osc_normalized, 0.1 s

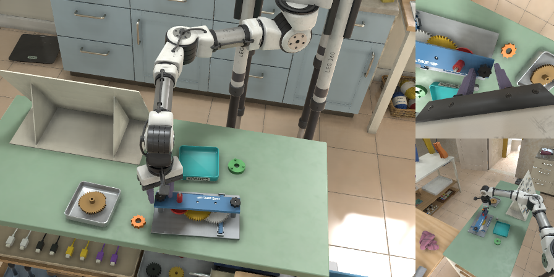R 792 -264 939, -1 0 -100, 60 -80 0, 42. Base. Camera 1568 -23 2008, -69 -11 -72, -22 97 6

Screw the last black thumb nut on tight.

[0.002, 0.003, 0.001, 0.000, 0.000, 0.303, 0.24, 0.000, 0.000, 0.000]
